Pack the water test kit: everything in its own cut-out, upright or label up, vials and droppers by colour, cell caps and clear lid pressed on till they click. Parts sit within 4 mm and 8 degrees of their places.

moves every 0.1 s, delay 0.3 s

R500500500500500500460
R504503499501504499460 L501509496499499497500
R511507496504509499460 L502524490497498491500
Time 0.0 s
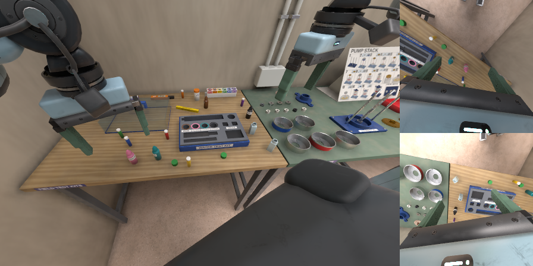C546 R563549331501600500412501452110e623507285 L453562299500600499412500452110e399519246

R517510494507514499460 L503539484495497486500
R520512494509518501460 L504550479494495482500
R517512495509517503473e521531487 L505555476492493481500e472545483
R513511496508514504500e516518481 L505557476491491482500e476544480
R510509498508513506500e514508474 L505557478491490483500e480545479
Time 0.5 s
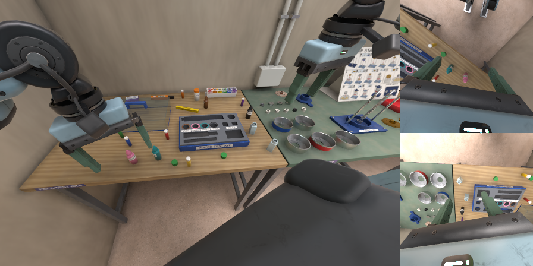C546 R568552329502600507406505467060e627512283 L454574294515599494415510449110e393527244

R508507499508512509500 L505558479491489484500e484546478
R507507501508511512500 L505557480491488485500e488544477
R507509503509510516500 L505558481491487487500e491543476
R504511505509507520500 L504558482491485488500e494541475
R501512508508504522500 L502559483491484488500e496540474
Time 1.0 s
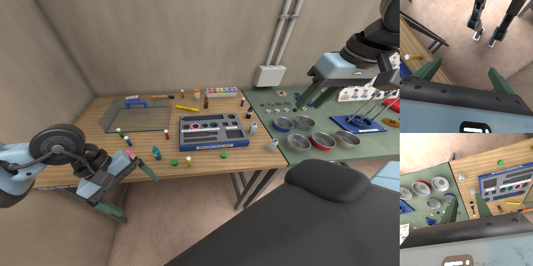C546 R574557328493597523400495492040e637521271 L457605282548587485432526431110e381551234

R497517514505499522500 L499557484491483489500e498537472
R493525521501495522500 L497558483491483489500e500535471
R489532529495493518500 L495556483492482490500
R485539535489491512500 L492557481493480491500
R483542538484491503500 L489555480494479492500
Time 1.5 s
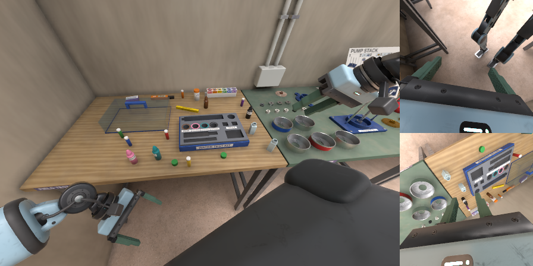C546 R574567334457583535411455495040e642529253 L458639272572569490464524410110e378577217

R484541538482494494500 L487554478494479493500
R487536534484498486500 L486552475495479495500
R490531529487501481500 L485551472497478497500
R494525524490504479500 L483549470498477499500e509517460
R497521521493506477500 L482548468498477501500e511516460
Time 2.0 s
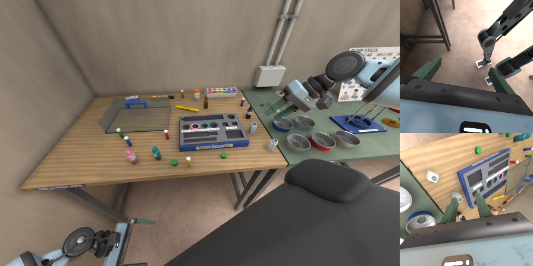C546 R566586352450586509413450497040e638538278 L453666262580559509500515401110e380590201

R499517518497506477500 L483547467498477503500e515516458
R500514515500507477500e474509526 L484547463498476505500e519516456
R501513510502505482500 L484544461498477507500
R501515505502503490500 L486542459497478509500
R501513502501501496500 L489541457496478511500
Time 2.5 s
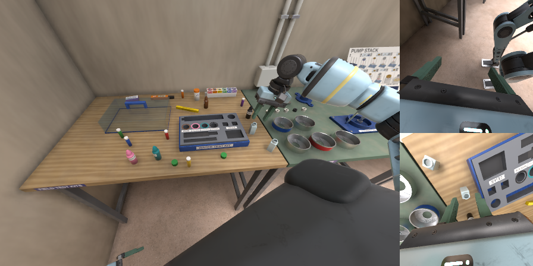C546 R564598363487599498401487509040e621553304 L444692245569560539541512410110e386600179

R501506501 L492539455494479512500
L496536453493480512500
L499533451492480512500
L504531447491480511500
L507528445490480511500
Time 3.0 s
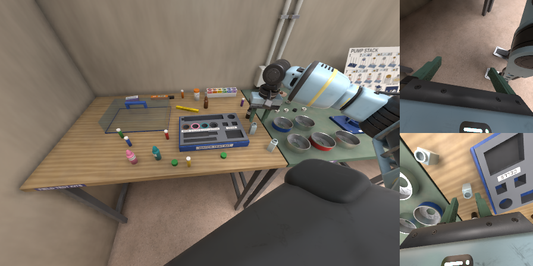C546 R564603366500600500401500513040e616555309 L437714223537574556571516431110e401607156

L512525443489480509500
L515522443489480507500
L519518443490480506500
L521515445490481504500
L521511454492484502500
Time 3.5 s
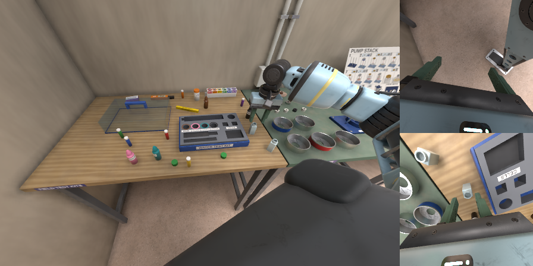C546 R564603365500600500401500513040e616555309 L439729193502588548588521457110e432611136

L516508468494488501500
L511505481496493500500
L504502493498497500500
hold
hold
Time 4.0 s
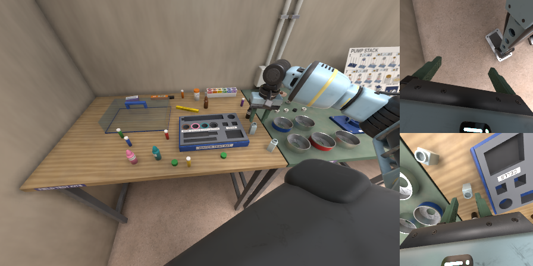C546 R564603365500600500401500513040e616555309 L448736169486594532596521480110e464610134

hold
hold
L500500502
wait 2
R499501499
R498503499
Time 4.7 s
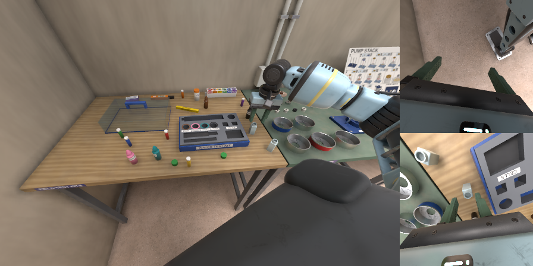C546 R564603365500600500401500513040e616555309 L449736168486594531596521481110e466610134

R497505498500500499500
R497507498
R498509499
R500514500
R500517501500500500496
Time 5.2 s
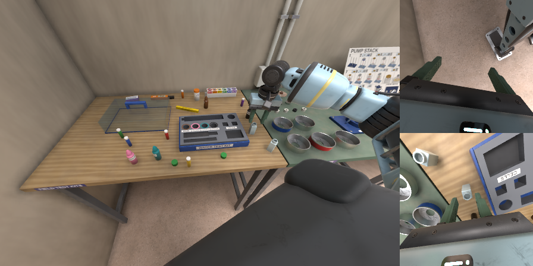C546 R563604365501600500401501513040e616555309 L449736169486594531596521481110e466610134

R500516500
R500511500
hold
R500501500
R500500500500500500484
